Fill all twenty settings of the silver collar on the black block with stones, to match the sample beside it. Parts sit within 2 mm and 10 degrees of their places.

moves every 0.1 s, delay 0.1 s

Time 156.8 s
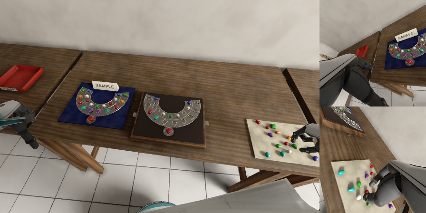C553 R625632303499600502463498593010t515529625i515564626m507544574e616577214 L407598303499600501553502415096t515512623i521394624m504394625e368555230 E488553

hold
hold
R500508501
R501517501
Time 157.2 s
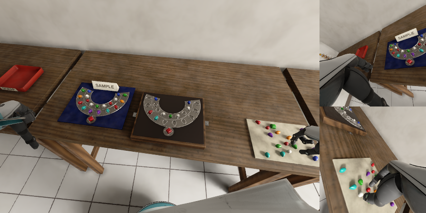C553 R625634303499600502463498593010t515529625i515564626m507544574e616577214 L407598303499600501553502415096t515512623i521394624m504394625e368555230 E488553

R501519501
R500517501
R500513501
R500510500
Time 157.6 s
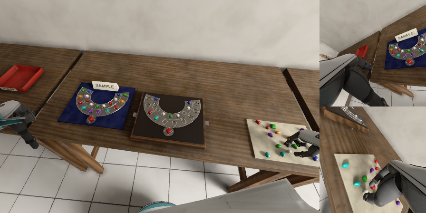C553 R625641304499600502463498593010t515529625i515564626m507544574e614580216 L407598303499600501553502415096t515512623i521394624m504394625e368555230 E488553

R500506500
R500505500
hold
hold
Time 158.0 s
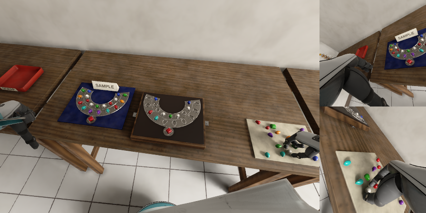C553 R626643304499600502463498593010t515529625i515564626m507544574e614581216 L407598303499600501553502415096t515512623i521394624m504394625e368555230 E488553

hold
Rt500506500i501493500
hold
Rt500506500i501493500
Rt501506500i501493500
Rt500503499i500496499
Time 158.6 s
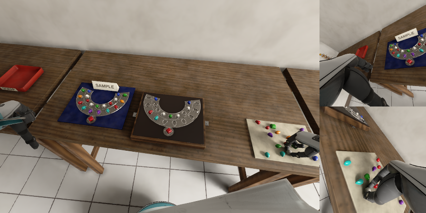C553 R626643304499600502463498593004t515532625i516559626m507544574e614581216 L407598303499600501553502415096t515512623i521394624m504394625e368555230 E488553

Rm500500499
Rm500500498
R500502500i500498499
hold
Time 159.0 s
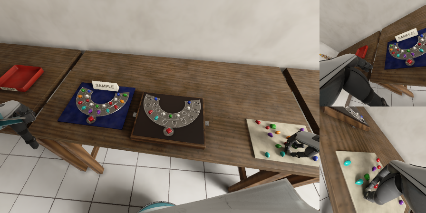C553 R626643304499600502463498593004t515532625i516557626m507544573e614581216 L407598303499600501553502415096t515512623i521394624m504394625e368555230 E488553

R500502500
hold
R500500500
R500498500
R500495500
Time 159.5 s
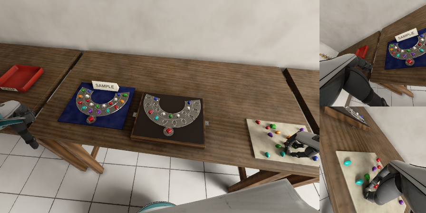C553 R625643304499600502463498593004t515532625i516558626m507544572e614580216 L407598303499600501553502415096t515512623i521394624m504394625e368555230 E488553

R500490500
R499486500500499500500
R497486502
R493490503500499500500
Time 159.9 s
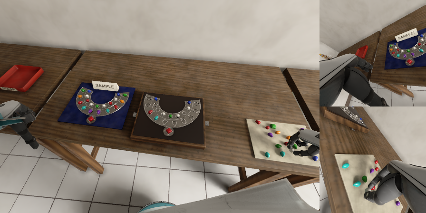C553 R625638304499600502462498592004t515532625i516558626m507544572e615579215 L407598303499600501553502415096t515512623i521394624m504394625e368555230 E488553

R483493507500498500500
R469494513
R457492518500498500500
R450491520
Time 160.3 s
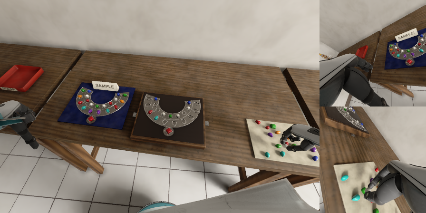C553 R613635309500600501460499592004t515532625i516558626m507544572e615579217 L407598303499600501553502415096t515512623i521394624m504394625e368555230 E488553

R447490521500498500500
R447489521
R447489521500498501500
R447489521500498501500
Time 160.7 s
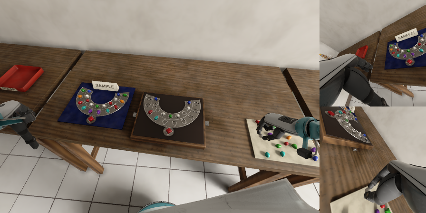C553 R591631318500600501458499591004t515532625i516558626m507544572e616583226 L407598303499600501553502415096t515512623i521394624m504394625e368555230 E488553

R447490521500498500500
R447492521500498500500
R447495521
R447498521501498501500
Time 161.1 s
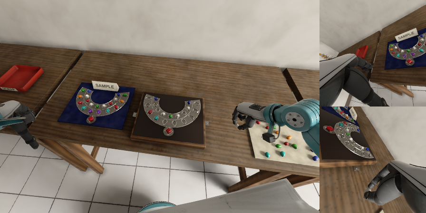C553 R569628326500600501455500590004t515532625i516558626m507544572e612590241 L407598303499600501553502415096t515512623i521394624m504394625e368555230 E488553

R447499521501498501500e472524538
R447500521500498501500e466524538
R447500522
R447499522500498500500
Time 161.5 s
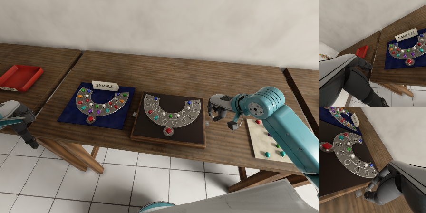C553 R547627335500600501453499588004t515532625i516558626m507544572e599599258 L407598303499600501553502415096t515512623i521394624m504394625e368555230 E488553

R447499521501498500500
R447500520501498500500
R447500520500498501500
R447500521500498501500
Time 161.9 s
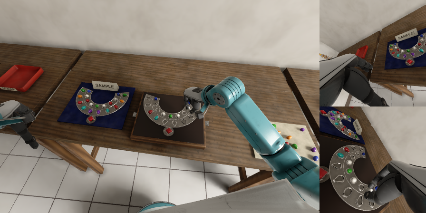C553 R525627344500600501451499587004t515532625i516558626m507544572e582603272 L407598303499600501553502415096t515512623i521394624m504394625e368555230 E488553

R448500521
R447500521501498500500
R452501519e464492523
R461504516501498501500e476489521
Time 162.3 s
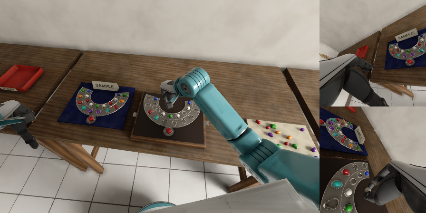C553 R503627353500600501449499586004t515532625i516558626m507544572e564601283 L407598303499600501553502415096t515512623i521394624m504394625e368555230 E488553

R473507511e486491515
R484508506500499501500e493494509
R492507503e498497505
hold
